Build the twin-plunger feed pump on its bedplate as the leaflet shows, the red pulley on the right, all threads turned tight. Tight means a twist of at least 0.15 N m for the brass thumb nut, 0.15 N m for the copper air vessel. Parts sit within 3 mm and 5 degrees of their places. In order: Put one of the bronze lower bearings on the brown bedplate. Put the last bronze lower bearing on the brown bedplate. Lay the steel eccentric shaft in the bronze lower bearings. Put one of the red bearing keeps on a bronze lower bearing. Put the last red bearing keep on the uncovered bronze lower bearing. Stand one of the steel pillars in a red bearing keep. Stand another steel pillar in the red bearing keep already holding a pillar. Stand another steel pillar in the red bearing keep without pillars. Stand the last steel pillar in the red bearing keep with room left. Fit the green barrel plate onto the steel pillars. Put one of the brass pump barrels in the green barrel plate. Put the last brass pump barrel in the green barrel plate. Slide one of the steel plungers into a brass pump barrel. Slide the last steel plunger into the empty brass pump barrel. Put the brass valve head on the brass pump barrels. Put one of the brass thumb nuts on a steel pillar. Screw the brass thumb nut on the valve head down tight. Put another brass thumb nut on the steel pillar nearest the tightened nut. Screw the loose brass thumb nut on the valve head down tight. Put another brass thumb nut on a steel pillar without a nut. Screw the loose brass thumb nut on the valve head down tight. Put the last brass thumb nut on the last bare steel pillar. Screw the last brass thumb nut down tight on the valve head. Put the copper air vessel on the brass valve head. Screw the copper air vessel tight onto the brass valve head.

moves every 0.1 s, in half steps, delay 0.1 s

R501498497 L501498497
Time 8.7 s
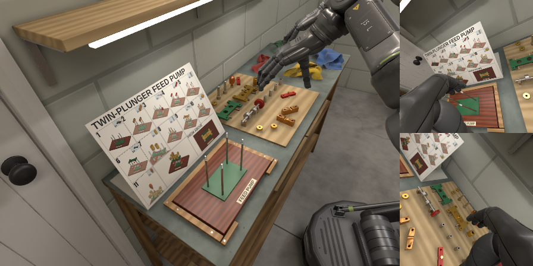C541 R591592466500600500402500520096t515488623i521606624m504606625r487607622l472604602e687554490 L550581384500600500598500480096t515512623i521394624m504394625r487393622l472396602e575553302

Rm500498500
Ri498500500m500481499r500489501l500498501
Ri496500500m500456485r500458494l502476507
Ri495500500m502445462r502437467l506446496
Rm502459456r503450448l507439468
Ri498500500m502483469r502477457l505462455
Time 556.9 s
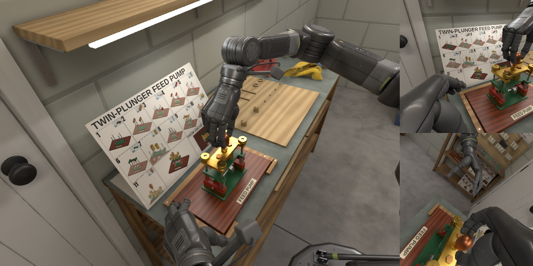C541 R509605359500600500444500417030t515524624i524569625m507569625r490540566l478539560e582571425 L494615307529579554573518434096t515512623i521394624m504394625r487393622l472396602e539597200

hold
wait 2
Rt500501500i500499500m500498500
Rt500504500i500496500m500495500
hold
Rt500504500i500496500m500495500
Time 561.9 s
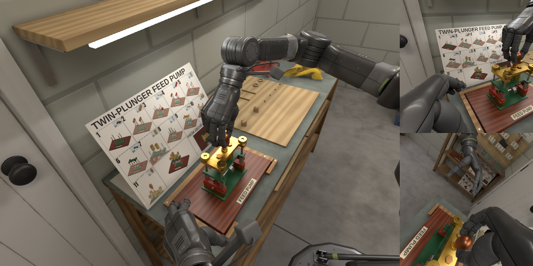C541 R509605359500600500444500417022t515528625i524565626m507566625r490540566l479539560e581575425 L494615307529579554573518434096t515512623i521394624m504394625r487393622l472396602e539597200

Rt500506498i499498499m500498499
Rt501518495i498493497m500493497r500500498l500500498
R503498503t503527491i498488495m500488495r500500497l501500497
R501496501500506500500t502521494i499490497m499491497
R503496500500538500500m499491496r500500497l501501497
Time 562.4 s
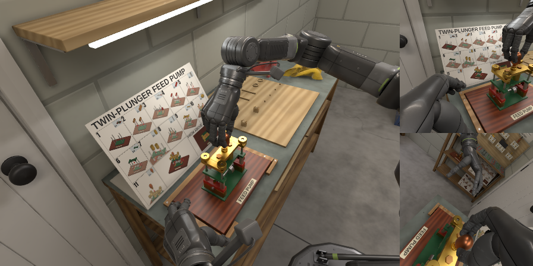C541 R509605359500600500444500417019t515530624i524563625m507565625r490540564l479539557e581575425 L494615307529579554573518434096t515512623i521394624m504394625r487393622l472396602e539597200

R503496500500576500500i498490497m499490496r500500497
R503498500501600501500t503521493l500500498
R503498500501604501500t506522492i498490496m500488495r500500497l500500498
R501498501499594501500t510526491i498489496m500485494l500500498
R500496503499562501500t513527490m499484493r500501497l500501498
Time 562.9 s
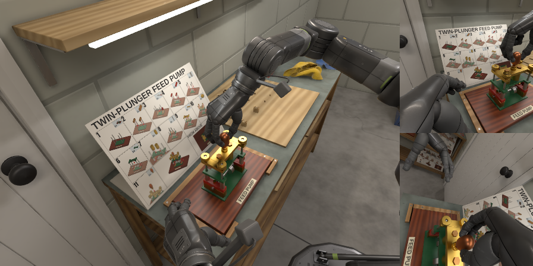C541 R509605359500600500403500474017t506531623i525561624m507566625r491540559l479540554e584567425 L494615306529579554573518434096t515512623i521394624m504394625r487393622l472396602e539597200

Rt515526490i497489496l500501498
Rt518526490m499484493
Rr499501499l500501499
Rt514524491m500486494
Rt508511498i498495499m500493498
Rt500499500i500500499m499500500r501499501l500499500
Rt500499500i500501500m500501500
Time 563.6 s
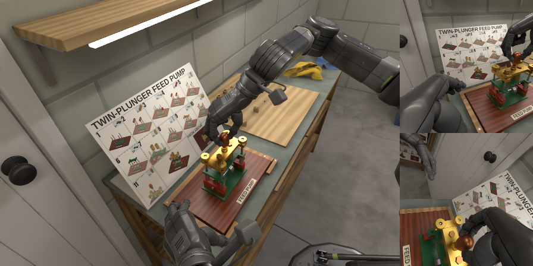C541 R509605359500600500401500486018t505531623i525562625m506566625r490541557l478542552e583566424 L494615307529579554573518434096t515512623i521394624m504394625r487393622l472396602e539597200

Rt500499500i500501500m500502500
Rt500499500i500501500m500503500
Rt500497500i500503500m500504500
Rt505489501i500510500m500509500r499499502l501499503
Rt507486501i499516500m500512500r499501505
Rt507488501i499512500m501508500r499500505l501498504
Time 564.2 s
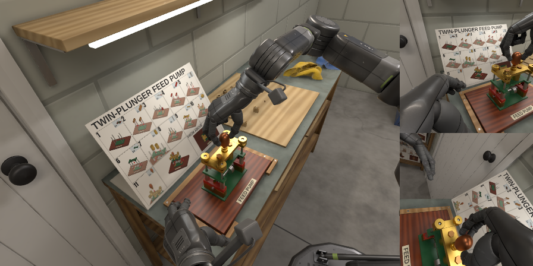C541 R509605359500600500401500486034t508523624i525570625m505574625r490540559l479540553e583565424 L494615307529579554573518434096t515512623i521394624m504394625r487393622l472396602e539597200

Rt505494500i499506500r500499503l500499505
Rt503498500r500499503
hold
R503490500
R503478500r500501501l500500501
